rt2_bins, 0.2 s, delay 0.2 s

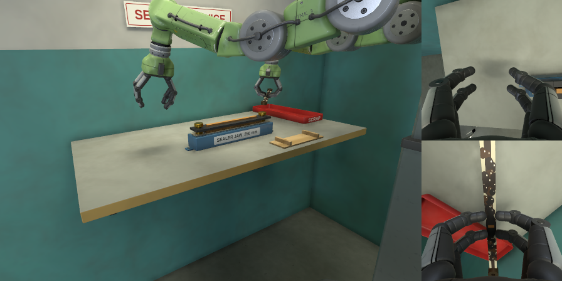R 606 -159 112, 11 1 -99, 74 67 9, 12, tips 18 -15 130, 18 13 130, -18 13 131, -18 -15 131. L 519 399 165, 30 14 -94, -10 -98 -18, 60, tips 18 38 147, 18 -38 146, -18 -38 147, -18 38 146. Base. Camera -249 625 288, 83 -46 -32, -50 -87 -4

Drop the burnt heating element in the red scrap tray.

0 135 94 126 120 131 178 255 128 128 128 128 128 128 128 128 128 128 128 128 128 128 128 128 128 128 134 128 128 128 128 128 128 128 128 128 128 128 128 128 128 128
